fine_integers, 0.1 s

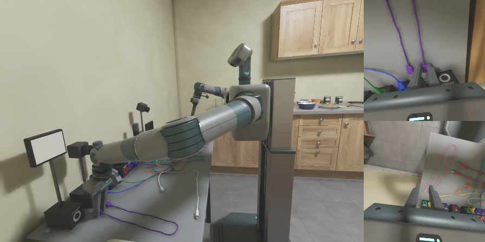R 404 -438 1022, 28 0 -96, 0 100 0, 31. L 696 481 819, 27 -6 -96, 21 98 0, 19. Base. Camera 235 1039 1301, 17 -96 -20, -99 -16 -6
40427,-43840,102229,68,28618,16,3067,69631,48066,81934,3058,28496,-422,1869,0,0,0

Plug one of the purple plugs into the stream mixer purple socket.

40394,-43852,102241,69,28618,28,3067,69731,48071,87822,2934,28518,-407,46,-3,-2,0
